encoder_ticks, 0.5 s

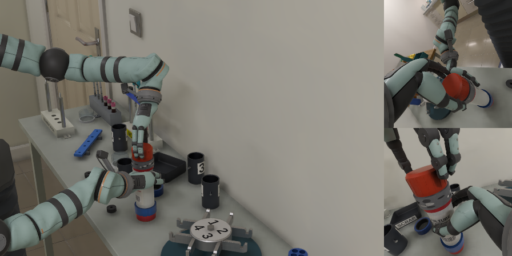R joints 8 12 -23 95 35 -36 66, 478 -41 939, 23 83 -50, 96 -27 0, 48, tips 13 9 104, 18 70 105, 4 70 105. L joints 65 12 -45 54 121 -104 -43, 480 -34 1030, 0 0 -100, 49 87 0, 67, tips 13 0 105, 18 -79 105, 4 -80 105. Torso joints 385. Base. Camera 131 -1403 1712, 31 86 -41, 94 -34 -2
2135,2182,1783,3133,2450,1644,2800,48,13,9,104,18,70,105,4,70,105,2792,2188,1539,2668,3422,865,1560,67,13,0,105,18,-79,105,4,-80,105,385,0,0,2048

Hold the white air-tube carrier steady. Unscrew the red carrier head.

2142,2185,1773,3123,2438,1653,2813,28,15,41,96,17,50,101,4,59,103,2787,2181,1539,2656,3413,872,1545,49,13,-9,105,18,-70,105,4,-70,105,385,0,0,2048
